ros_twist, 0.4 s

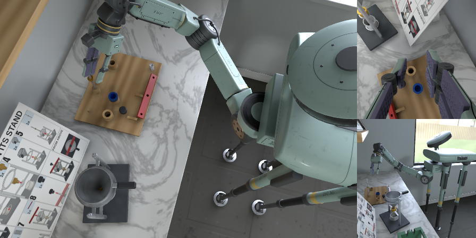R 747 28 273, 22 58 -78, 93 -37 -1, 30. Base. Camera 428 382 1045, 4 -34 -94, -97 -26 5

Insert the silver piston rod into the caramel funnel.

twist: {linear: {x: 0.098, y: -0.151, z: -0.103}, angular: {x: 0.32, y: -0.14, z: 0.05}}
gripper: {position: 0.030}
cmd_vel: {linear: {x: 0.000, y: 0.000}, angular: {z: 0.000}}
